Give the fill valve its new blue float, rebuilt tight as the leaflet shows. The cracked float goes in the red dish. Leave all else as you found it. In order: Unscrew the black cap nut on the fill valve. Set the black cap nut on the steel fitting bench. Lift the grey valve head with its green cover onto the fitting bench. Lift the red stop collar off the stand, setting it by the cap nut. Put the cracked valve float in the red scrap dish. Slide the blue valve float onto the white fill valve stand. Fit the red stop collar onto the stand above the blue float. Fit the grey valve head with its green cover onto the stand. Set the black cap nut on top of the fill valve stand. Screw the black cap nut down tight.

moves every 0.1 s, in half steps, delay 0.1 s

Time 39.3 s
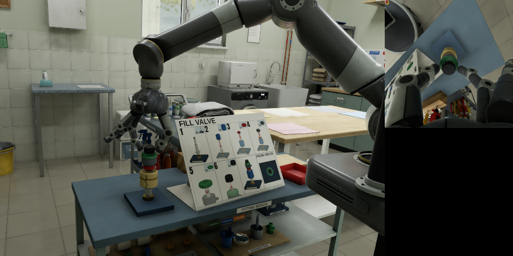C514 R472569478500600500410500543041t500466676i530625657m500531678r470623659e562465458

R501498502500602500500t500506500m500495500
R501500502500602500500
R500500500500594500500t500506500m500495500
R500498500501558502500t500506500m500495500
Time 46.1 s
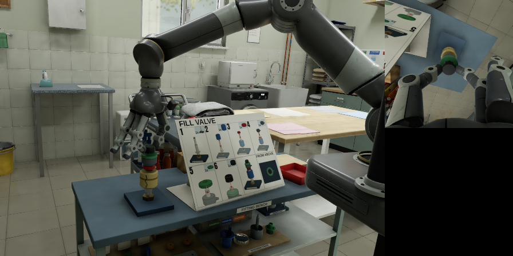C514 R471569478500600500438500422028t500473676i530602674m500525678r470604673e564466467

R504498499502398499500
R506498498502396499500t500507498i500504498m500488496r500503498
R506498500499396498500t500502499i500501499m500497499r500501499
R504498501499408498500t500499500i500501500m500501500r500501500
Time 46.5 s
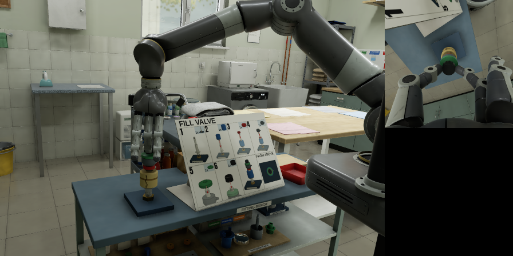C514 R472569477500600500523500403029t500472676i530603673m500524678r470602674e566468472

R504500501500448500500t500498500i500499501m500503500
R502500499500484500500t500497500i500496503m500504500
Rt500495500i500501500m500505500r500504498
R500500500t500495500i500510493r500512492
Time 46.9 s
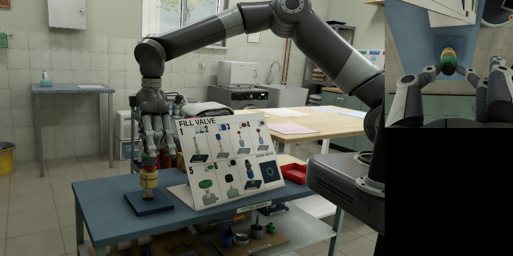C514 R472568477500600500546500411036t500469676i530601675m500529678r470604673e566469474

Rt500497500i500514491m500503500r500511492
R503500501500528500500i500518487r500515489
R500500500500570500500
R499500498500596500500i500508494
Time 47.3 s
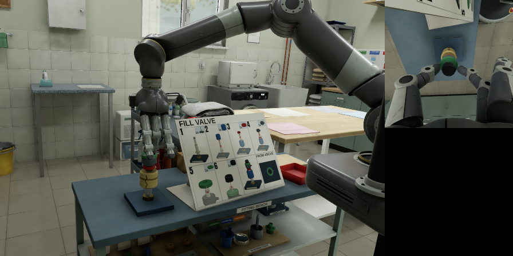C514 R472569478500600500530500405042t500466676i530615666m500531678r470615665e566469473

R500498500500602500500i500505495r500508493
R501498502500604500500i500505495r500505496
R500500500500602500500r500504496
R499500498500602500500
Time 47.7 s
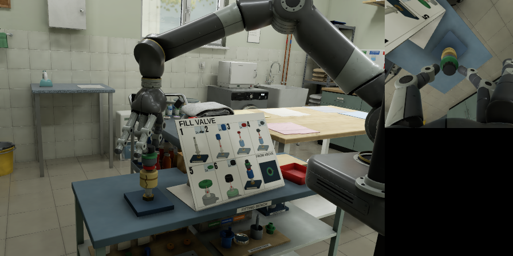C514 R472569478500600500453500412042t500466676i530622659m500532678r470623659e565467469

R500498500500602500500
R501498502500602500500
R501500502500602500500
R500500500500602500500
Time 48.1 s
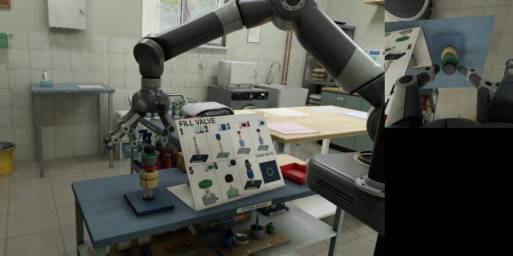C514 R472568478500600500404500472042t500466676i530624657m500532678r470624657e564466464

R500500500500602500500
R500500500500602500500
R500500500500602500500
R503498501501602502500t500504500m500497500
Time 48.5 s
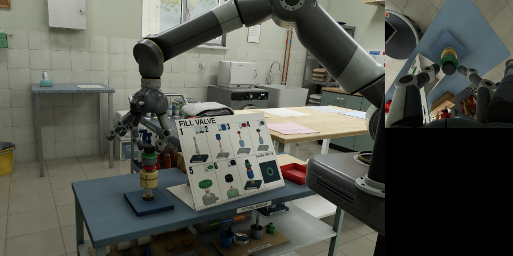C514 R472569478500600500418500557042t500466676i530624657m500532678r470624657e562465457

R503498501501602502500t500505500m500495500
R502498499500598500500t500505500
R500500500500566500500t500505500m500495500
R500502500500524500500t500505500m500495500
